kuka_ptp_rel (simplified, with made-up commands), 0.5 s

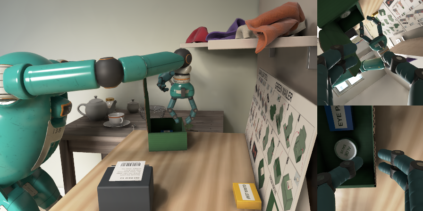R joints 116 30 -71 51 -86 92 -136, 633 -24 912, -1 7 -100, 100 4 -1, 23, tips 0 -20 145, 12 20 146, -12 20 146. L joints 75 82 -45 77 -20 67 -29, 588 252 1015, 18 -95 -27, 81 -1 58, 40, tips 0 29 145, 12 -28 147, -12 -27 147. Torso joints 394. Base. Camera 595 -1070 1192, -5 98 -21, 100 4 -4

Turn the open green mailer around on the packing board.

R: PTP_REL {A1 1.08, A2 -3.35, A3 -1.93, A4 -4.77, A5 -1.60, A6 1.05, A7 -1.50}
R: GRIP(19.0)
R: SET_thumb({thumb_x 0.0, thumb_y 0.1, thumb_z 1.7})
R: SET_index({index_x 0.0, index_y -1.8, index_z 1.0})
R: SET_middle({middle_x 0.0, middle_y -2.7, middle_z -0.4})
L: GRIP(40.2)
